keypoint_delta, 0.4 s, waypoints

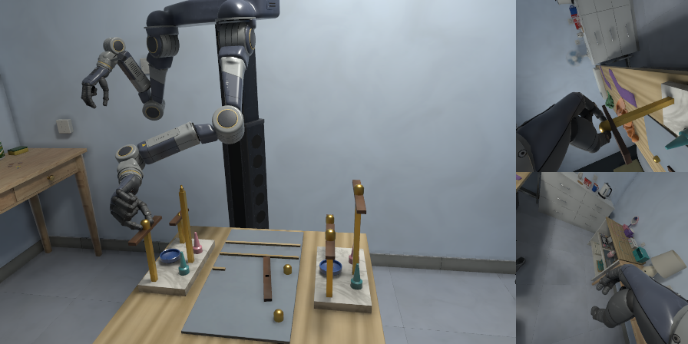R -633 211 1446, 0 100 0, -68 0 -73, 30, tips 15 24 125, 24 70 126, 7 69 125, -10 40 66, -21 39 59. L -305 416 817, 73 44 -53, 59 0 81, 8, tips 15 -31 124, 17 -62 125, 7 -45 63, -10 -42 56, -22 -42 51. Base. Camera 605, -2 34 94, 100 5 0

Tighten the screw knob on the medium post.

R500499501498501494504501501i501500500m500500500r500500500l499500500 L517501517468500458471500476t503469486i504531485m500501500r500499500l501500500 B500500500
